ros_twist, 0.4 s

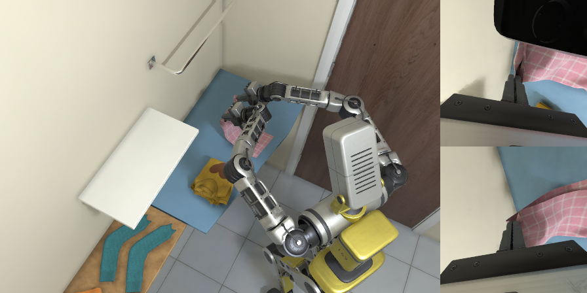R 690 -2 191, 65 41 -64, -59 -26 -77, 2. L 644 102 183, 68 36 -64, -59 -26 -77, 2. Base. Camera -145 624 1554, 43 -27 -86, -53 -85 0

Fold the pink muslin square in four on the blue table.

right_twist: {linear: {x: -0.003, y: -0.001, z: 0.081}, angular: {x: 0.00, y: 0.00, z: 0.00}}
right_gripper: {position: 0.000}
left_twist: {linear: {x: -0.003, y: 0.000, z: 0.081}, angular: {x: 0.00, y: 0.00, z: 0.00}}
left_gripper: {position: 0.000}
cmd_vel: {linear: {x: 0.000, y: 0.000}, angular: {z: 0.000}}
